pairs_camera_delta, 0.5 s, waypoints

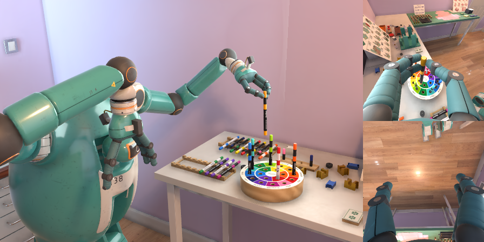R -122 117 987, 4 94 33, 60 -29 75, 126, tips 0 -75 146, 12 74 147, -12 74 147. L 297 -98 1516, 49 65 -58, -85 22 -47, 6, tips 0 12 146, 12 -11 147, -12 -11 146. Base. Camera 764, -5 -94 -33

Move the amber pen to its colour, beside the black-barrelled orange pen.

R: position x=+0 y=+0 z=+0 rotation rx=+0.0 ry=-0.1 rz=+0.1 | L: position x=+57 y=+29 z=-17 rotation rx=-1.8 ry=-11.6 rz=-4.2 grip=-6 thumb thumb_x=+0 thumb_y=-6 thumb_z=-3 index index_x=+0 index_y=+5 index_z=-1 middle middle_x=+0 middle_y=+3 middle_z=-1 | base forward=+0 left=+0 turn_left=+0.0
